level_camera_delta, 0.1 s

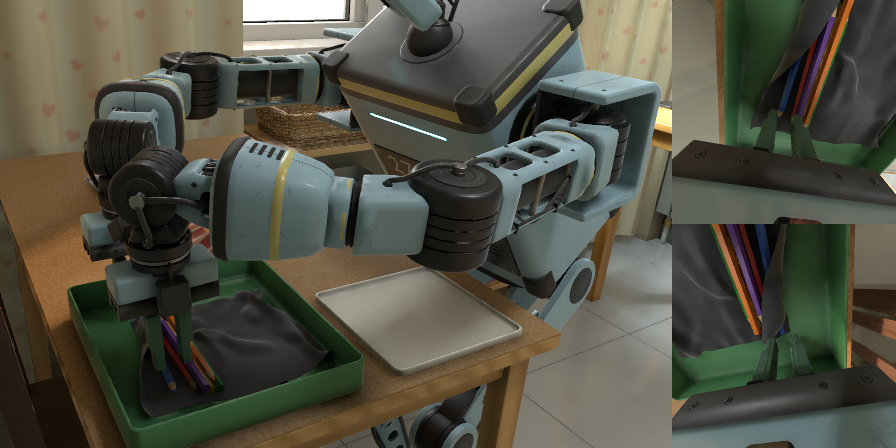R -249 462 791, 0 100 -1, -86 0 -52, 18. L -168 455 650, 4 100 2, 86 -4 51, 19. Base. Camera 506, 2 40 92, 100 -5 0

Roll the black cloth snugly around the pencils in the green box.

R499500500 L491504506503502495500 B500500500
